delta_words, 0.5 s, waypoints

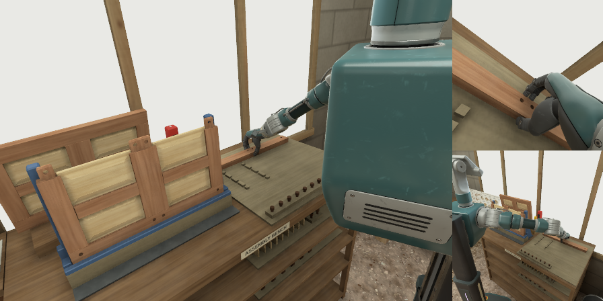R 77 533 1104, -15 97 19, -58 -24 78, 40, tips 15 19 124, 23 74 125, 6 74 125, -9 40 59, -21 40 53. Base. Camera 567, -3 43 90, 100 8 0

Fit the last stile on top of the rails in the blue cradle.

R up 32 tipaway 0 close 15t502529492i499485497m500485495r499501498l500501498 B500500500
